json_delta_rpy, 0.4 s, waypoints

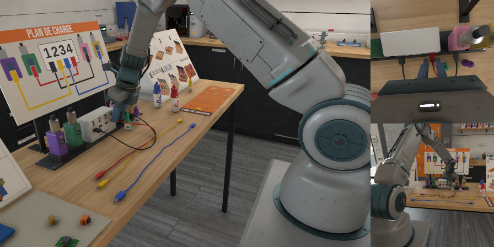R 676 -192 59, 37 0 -93, 1 -100 0, 19. Base. Camera 114 460 427, 39 -82 -42, -90 -43 0

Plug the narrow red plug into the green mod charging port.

{"arm": {"position": {"x": -18.7, "y": 32.5, "z": 19.6}, "rotation": {"roll": 0.0, "pitch": -0.1, "yaw": 7.9}, "grip": 0.21}, "base": {"forward": 0.1, "left": 0.0, "turn_left": 0.0}}
